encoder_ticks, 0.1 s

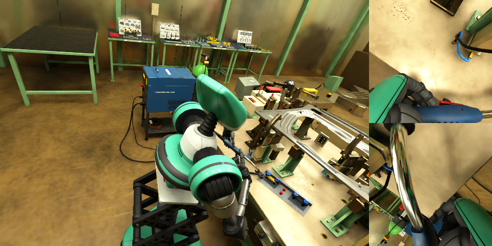R joints 38 12 -58 89 86 -28 117, 462 220 807, 13 90 42, 12 41 -91, 40, tips 15 9 124, 15 84 125, 6 43 74, -10 40 66, -22 39 59. L joints 2 55 13 127 68 -88 105, 436 265 831, 10 -78 -62, -36 -61 71, 27, tips 15 -26 124, 21 -68 125, 4 -68 126, -13 -67 122, -28 -66 108. Torso joints 173. Base. Camera -218 -621 1631, 25 80 -55, 97 -20 15
2485,2190,1386,3060,3024,1727,3382,40,15,9,124,15,84,125,6,43,74,-10,40,66,-22,39,59,2072,2679,2195,3498,2826,1047,3241,27,15,-26,124,21,-68,125,4,-68,126,-13,-67,122,-28,-66,108,173,0,0,2048

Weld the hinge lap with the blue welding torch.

2483,2199,1386,3071,3022,1727,3388,42,15,6,124,15,87,125,6,43,74,-10,40,66,-21,39,60,2085,2689,2184,3509,2818,1030,3279,12,28,-61,110,20,-61,123,5,-49,116,-12,-62,121,-28,-62,109,174,0,0,2048
